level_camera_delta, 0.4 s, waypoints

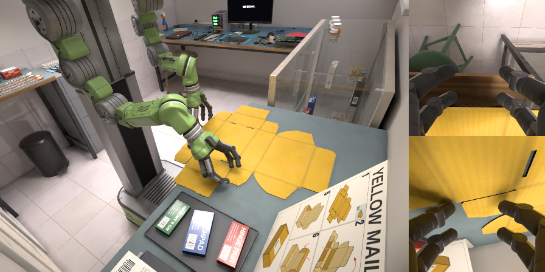R 23 513 476, 57 77 -29, 61 -17 78, 49, tips 18 -32 146, 18 33 146, -18 33 146, -18 -33 146. L -65 549 816, 14 99 -9, 55 0 84, 49, tips 19 33 147, 18 -33 147, -18 -33 147, -18 33 147. Base. Camera 544, -6 61 79, 100 10 0

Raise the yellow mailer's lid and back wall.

R497488499500501500502t500498500i500500500m500500500r500500500 L499487502500501500501t500500500i500500500m500500500r500500500 B500500499
